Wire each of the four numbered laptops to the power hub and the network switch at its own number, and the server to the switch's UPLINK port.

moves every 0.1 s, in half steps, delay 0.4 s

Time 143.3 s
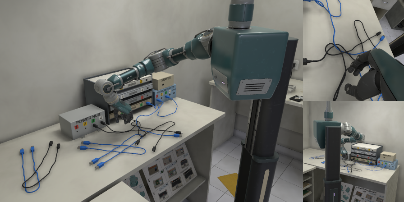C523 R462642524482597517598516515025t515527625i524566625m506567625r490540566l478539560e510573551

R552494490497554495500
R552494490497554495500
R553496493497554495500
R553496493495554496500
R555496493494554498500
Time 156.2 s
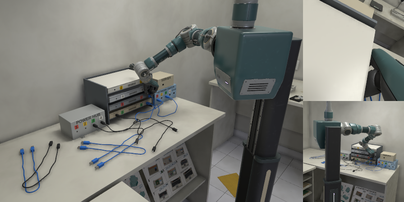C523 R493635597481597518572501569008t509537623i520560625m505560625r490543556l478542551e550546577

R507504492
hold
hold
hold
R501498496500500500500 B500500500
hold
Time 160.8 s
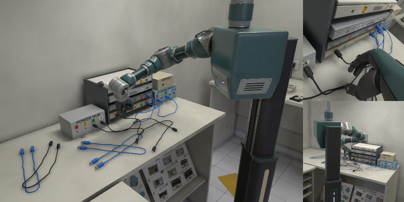C523 R456637528480598506530500595025t515527625i524567625m506567625r490540566l478539559e516571557

R436514428500486500500
R451516444
R470514465499496502500
R487508483499496502500
hold
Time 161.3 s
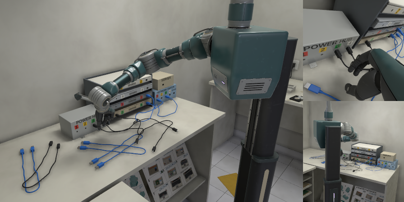C523 R435641506482598503513500599025t515527625i524567625m506567625r490540566l478539559e497570537

hold
hold
R501502498
R488514498500502500500
R474526502500504500500
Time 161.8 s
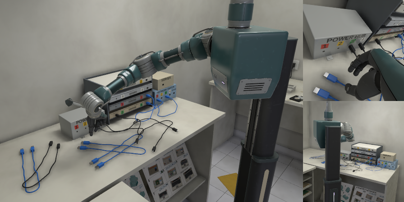C523 R429643499481598502509500600025t515527625i524567625m506567625r490540566l478539559e492572527

R468538502502504501500
R468542502502504501500
R478540501
R489534501
R498526499
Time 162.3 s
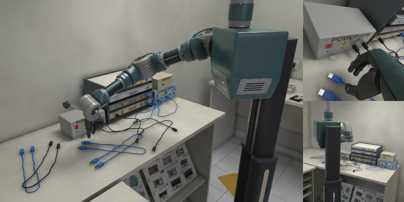C523 R424648500481598502511500599025t515527625i524567625m506567625r490540566l478539559e491573523

R503518499
R503508499
hold
hold
Rt500506500i499495500m500496501
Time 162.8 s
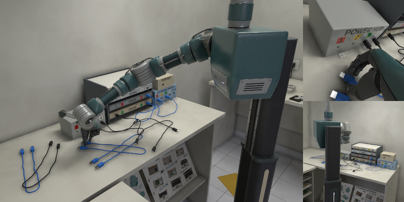C523 R420657500481598503512500599025t515527625i524567625m506567625r490540566l478539559e490577514

R503500499
R503502499t500506500i500494500
Rt500505500i500494500m500495500
Rm500495500
R502502494t502515495i499493498m500494498r500500499l501500499
Rt503528488i498488495m499489495r500500497l501500497
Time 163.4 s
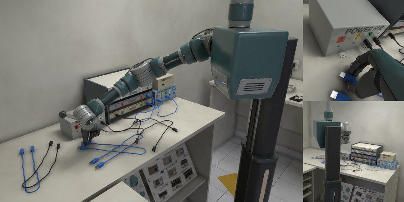C523 R420658501481598503512499599016t515532625i523563626m506563625r490540566l478539559e490578513

Rm499489494
Rt503521491i498490496m499491496r500500497
Rt503519492r500500497l501500498
Rl501500498
Rt503521491i498488495m499490495r500500497l500500498
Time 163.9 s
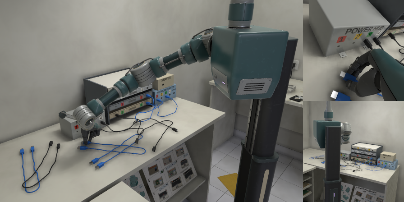C523 R420658501481598503512499599009t515536624i524560626m506561625r490540564l479539557e490578513

Rt503524490i498487495m499489495r500500497l500500498
Rt503525489m499488495l500500498
R509490499t504528487i497486494r500501497l500501498
R520470503m500487494
R541446510500502500500t504525489i498487495m500488495l500501499
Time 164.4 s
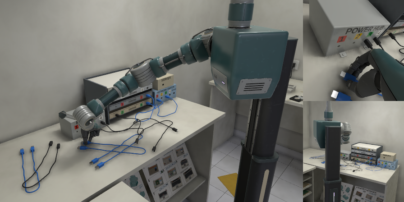C523 R420658500481598503512499599010t515536624i524560625m506561624r490540561l479539554e490578513

R564430515500506500500t503521492i499488496m500490496r500501498l500501499
R581424523500508500500t503524490i498487495m499489495
R589420530500512500500t503526488i497486494m499487494r499501499l500501499e526460585
R594422534500514500500r499502499e524442580
R597428539500516500500i498486495e525426576
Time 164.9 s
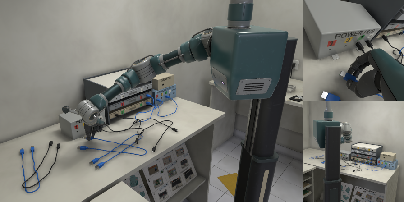C523 R426650502481598503513499599009t515536624i524560625m506561625r490541557l479541552e491575520

R599434546501520498500t504527488i498485495e526416568
R599440550501522498500t504528487i498485494e538428568
R600446555501522498500
R598450560501522498500t504526488i498485494
R596454566501522498500
